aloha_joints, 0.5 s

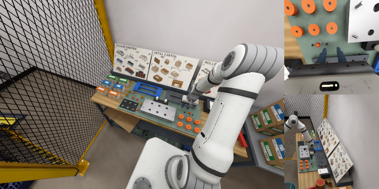R joints -6 37 117 1 26 -1, 523 48 877, 0 0 -100, -10 99 0, 33. Torso joints 549. Base. Camera -9 184 1573, 55 28 -79, 46 -89 0
[-0.102, 0.640, 2.051, 0.010, 0.449, -0.010, 0.30, 0.549, 0.000, 0.000, 0.000]

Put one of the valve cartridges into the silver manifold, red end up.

[0.026, 0.705, 2.045, -0.002, 0.388, -0.127, 0.30, 0.549, 0.000, 0.000, 0.000]
